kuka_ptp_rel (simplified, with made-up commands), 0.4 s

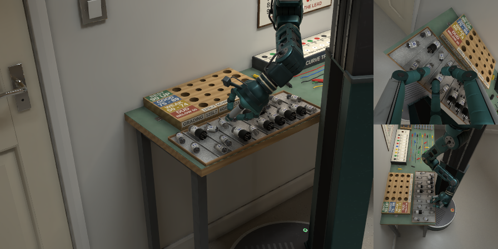R joints -78 -36 121 -48 -73 -158, 242 19 121, 42 -51 -75, -66 -74 13, 28, tips 0 -22 152, 19 11 152, -19 11 152. Torso joints 824. Base. Camera 450 1357 859, -4 -87 -49, -100 8 -4

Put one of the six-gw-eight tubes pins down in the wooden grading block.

PTP_REL {A1 0.37, A2 3.68, A3 -10.34, A4 -1.81, A5 2.63, A6 6.76}
GRIP(27.9)
